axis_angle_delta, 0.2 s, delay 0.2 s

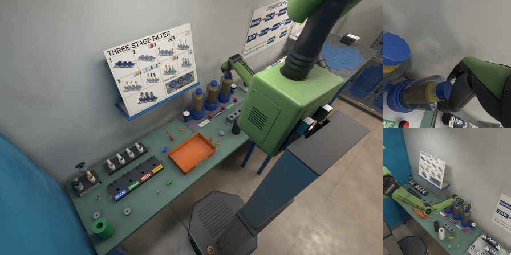R 640 -418 215, -2 -41 -91, 100 -5 0, 34, tips 15 13 124, 15 80 125, 6 44 73, -10 40 65. Base. Camera -144 458 1010, 51 -39 -77, -57 -82 3

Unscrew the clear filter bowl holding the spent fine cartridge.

position: 0.0 -0.2 0.1; rotation: 0.56 -0.12 -0.82 20.9; gripper: 3.4; thumb: 0.0 0.0 0.0; index: 0.0 0.1 0.0; middle: 0.0 0.0 0.1; ring: 0.0 0.0 0.0
base: 0.0 0.0 0.0
